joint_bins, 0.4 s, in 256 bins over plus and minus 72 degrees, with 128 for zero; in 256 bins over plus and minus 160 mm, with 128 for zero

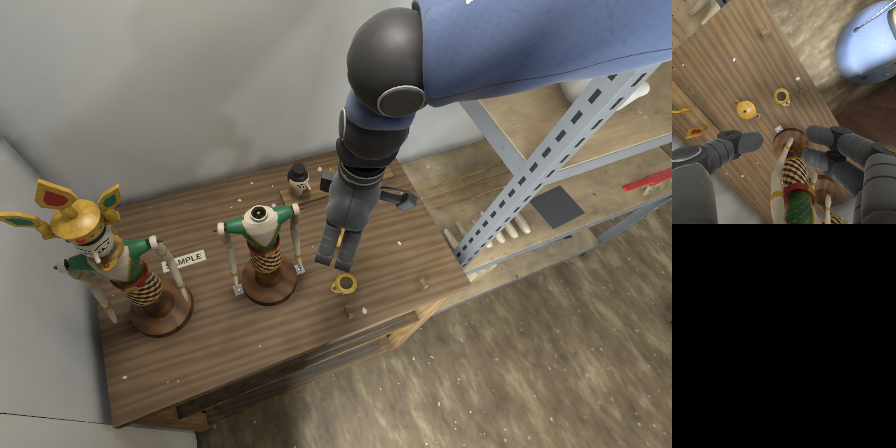R joints 107 32 -127 101 -59 10 20, 780 -186 218, 0 3 -100, -74 67 2, 47, tips 0 -36 163, 15 34 160, -15 33 160. Torso joints 767. Base. Camera 531 5 801, 41 -29 -87, -44 -89 9

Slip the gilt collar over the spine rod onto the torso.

118 130 129 126 130 120 73 81 128 127 127 128 129 128 128 129 128 127 128 128 128
